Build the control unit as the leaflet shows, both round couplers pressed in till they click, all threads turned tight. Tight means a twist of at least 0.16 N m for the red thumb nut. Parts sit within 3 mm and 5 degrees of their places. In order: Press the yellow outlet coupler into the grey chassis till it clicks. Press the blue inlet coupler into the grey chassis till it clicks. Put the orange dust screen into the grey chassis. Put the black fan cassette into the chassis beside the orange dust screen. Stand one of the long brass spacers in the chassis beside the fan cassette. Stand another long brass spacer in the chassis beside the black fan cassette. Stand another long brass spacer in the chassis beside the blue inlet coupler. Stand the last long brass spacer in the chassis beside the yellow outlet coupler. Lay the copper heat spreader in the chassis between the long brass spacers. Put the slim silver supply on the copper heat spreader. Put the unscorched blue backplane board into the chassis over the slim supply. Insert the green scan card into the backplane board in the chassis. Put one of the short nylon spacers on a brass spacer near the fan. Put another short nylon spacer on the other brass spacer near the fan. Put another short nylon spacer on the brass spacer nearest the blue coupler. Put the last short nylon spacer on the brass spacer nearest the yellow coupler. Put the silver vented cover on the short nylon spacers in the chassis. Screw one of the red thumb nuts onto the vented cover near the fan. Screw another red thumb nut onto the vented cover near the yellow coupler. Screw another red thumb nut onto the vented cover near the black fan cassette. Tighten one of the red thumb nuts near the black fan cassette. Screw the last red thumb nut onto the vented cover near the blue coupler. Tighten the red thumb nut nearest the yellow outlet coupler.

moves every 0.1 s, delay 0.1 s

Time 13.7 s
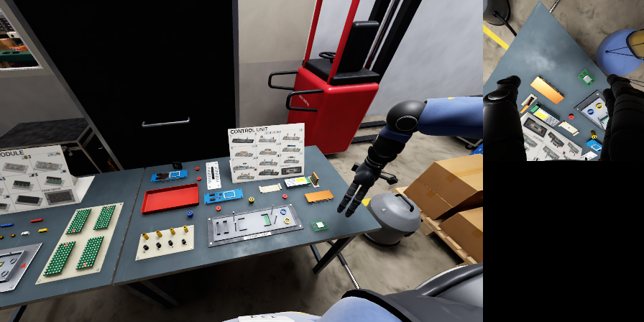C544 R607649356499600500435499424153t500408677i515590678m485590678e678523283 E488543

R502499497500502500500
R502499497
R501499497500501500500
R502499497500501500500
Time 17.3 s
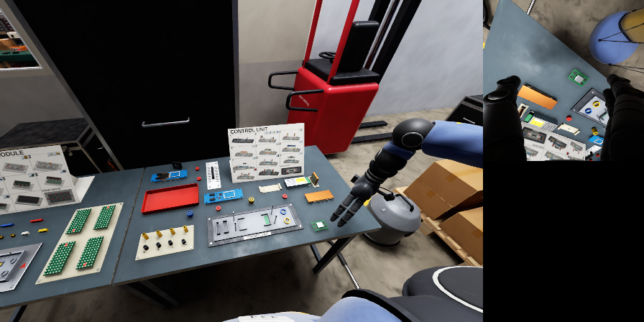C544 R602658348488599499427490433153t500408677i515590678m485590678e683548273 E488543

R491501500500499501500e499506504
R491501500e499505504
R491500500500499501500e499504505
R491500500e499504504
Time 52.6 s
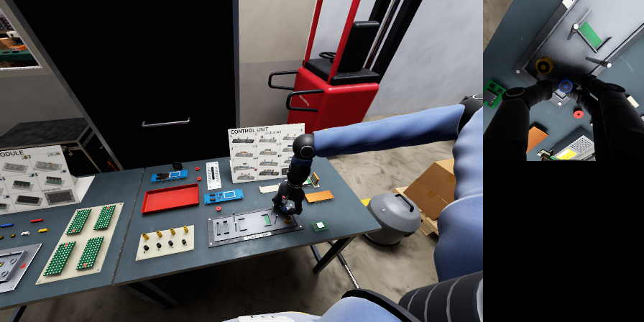C544 R545683362496600498424499565012t500482675i515519677m485514676e645552343 E488543

R499493498
hold
hold
R499498498
hold
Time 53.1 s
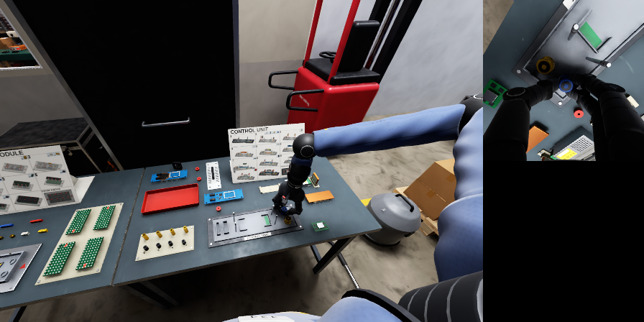C544 R545682361496600497424499565012t500483675i515519677m485515677e645552343 E488543

R499498498500500500500
hold
R499499499
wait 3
R499498499t500516493i500486495m500487495
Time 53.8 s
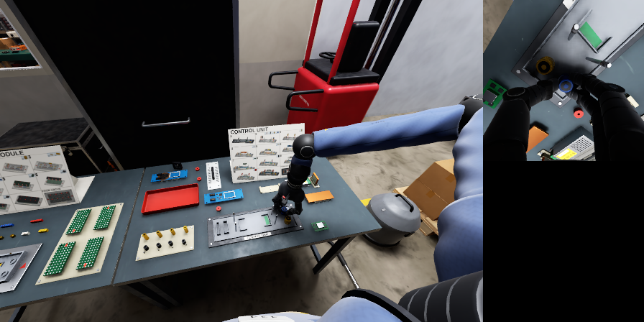C544 R546683362496600498424499565012t500483675i515519677m485515676e645553343 E488543

R499495498t500505498i500496499m500496499
R499493498t500499500i500501500m500501500
Rt500498500i500502500m500502500
Rt500497499i500503499m500503499
Rt500497499i500503499m500503499
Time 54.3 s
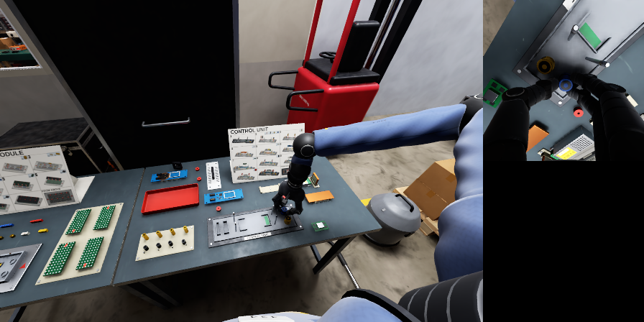C544 R545682361496600497424499565017t500480676i515522678m485517677e645552343 E488543

hold
R499498499i500499500
Ri500499500
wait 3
R499492499
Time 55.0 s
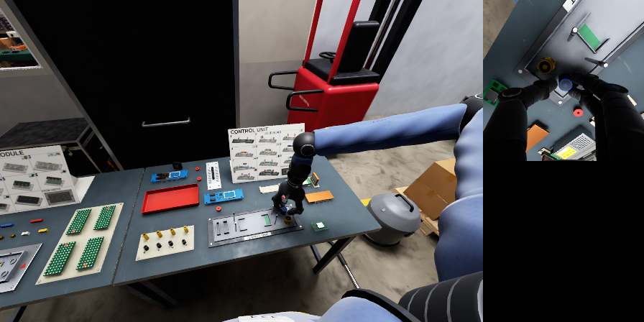C544 R545681361496600497424499565022t500477675i515523677m485520676e645552343 E488543

R500484499
R503473502500498500500
R508467508500495500500t500500502i500499501m500501502
R521470521500489499500t500502500i500498500m500499501e516484484
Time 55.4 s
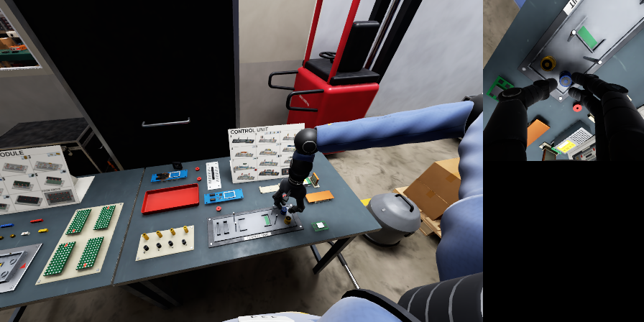C544 R546675362496600497423499564022t500477675i515523677m485520676e647549341 E488543

R533478533501484499500t500500501i500499501m500501501e519485480
R542485541501480500500
R544491542501479500500
R543494542502478499500
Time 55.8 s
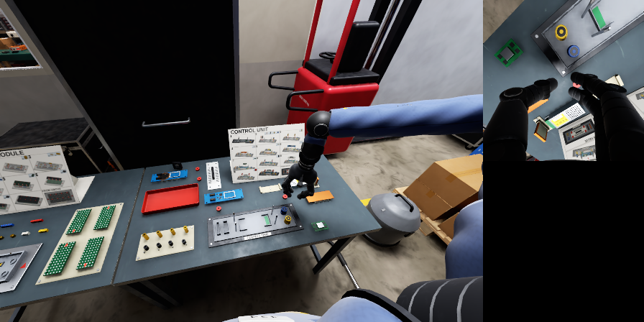C544 R559666374497600498412498547022t500478676i515522678m485521678e654544333 E488543

R543494543502478499500e510495488
R543493543502478500500
R543494542502479500500
R540495539502480500500
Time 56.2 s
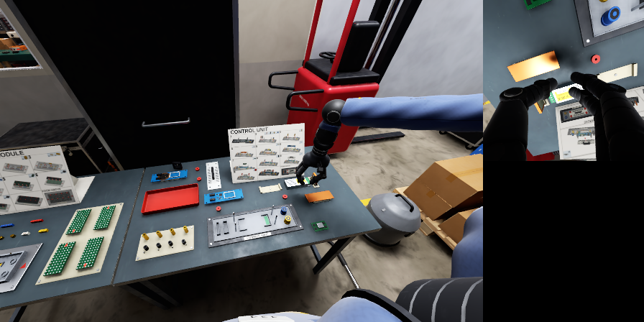C544 R578664392497600498401497517022t500477677i515522678m485521678e658542327 E488543

R536498535502482500500
R528504527502486499500e499499502
R520509520502490499500
R510510511502494499500
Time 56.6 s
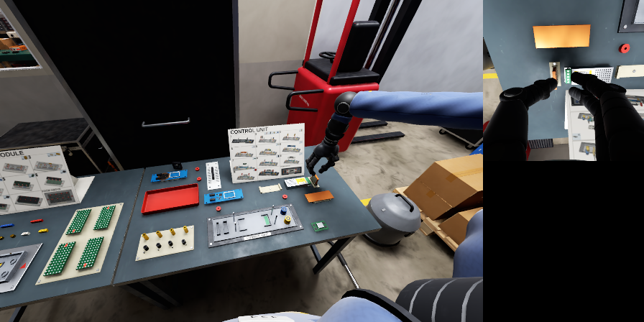C544 R594664407496600498401496491022t500477677i515522678m485521678e659542326 E488543

R503509503
R500504500
R499500499
hold
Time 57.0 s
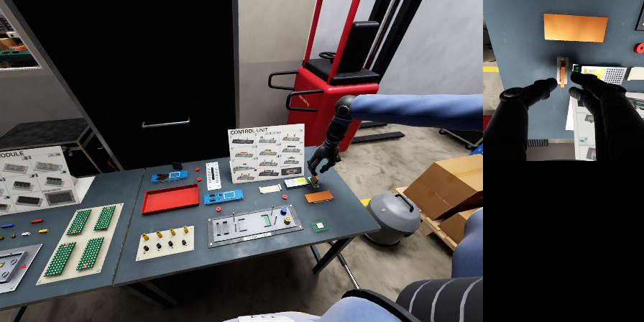C544 R597669410497600500401497485022t500477677i515522678m485521678e658544327 E488543

hold
R499503499500498500500
R499509499500497500500
R500514498500497500500
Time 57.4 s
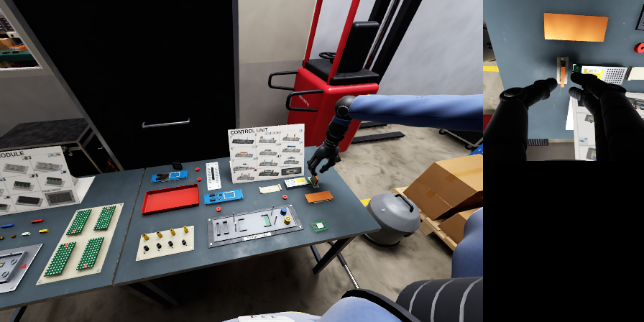C544 R597669410497600500401497484022t500477677i515522678m485521678e658544327 E488543

R500515498
R500514499
R499513499
R499510499
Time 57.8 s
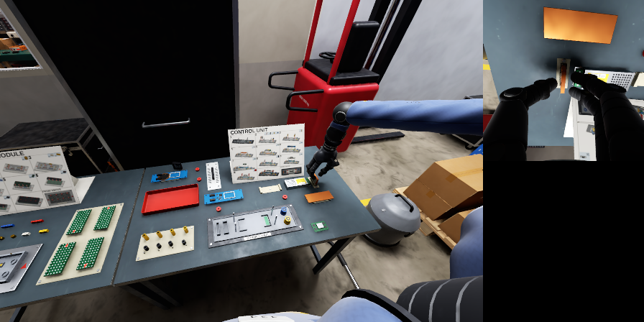C544 R597677410497600499402497482022t500477677i515522678m485521678e657547329 E488543

R499507498
R499503498
R499500499
hold
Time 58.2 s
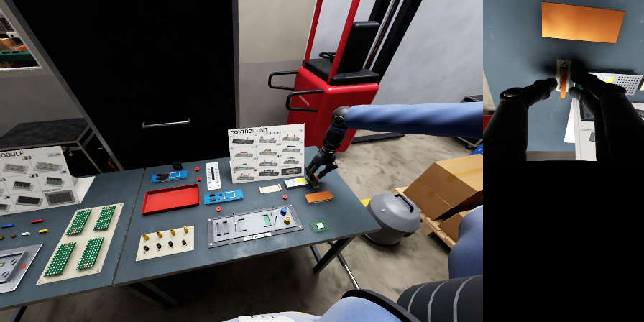C544 R597680410497600499402497482022t500477677i515522678m485521678e657548329 E488543

Rt500505500i500495500m500496500
hold
Rt500505500i500494500m500495500
Rt500505500i500494500m500495500
Rt500505500i500494500m500495500
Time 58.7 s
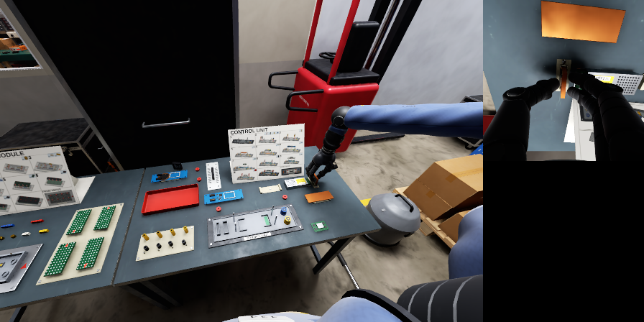C544 R597680410497600499402497482012t500483677i515517678m485517678e657548329 E488543

Rt500505500i500494500m500495500
Rt500501500i500494500m500495500
Rt500502499i500498499m500499499
Rt500506497i500496497m500497498
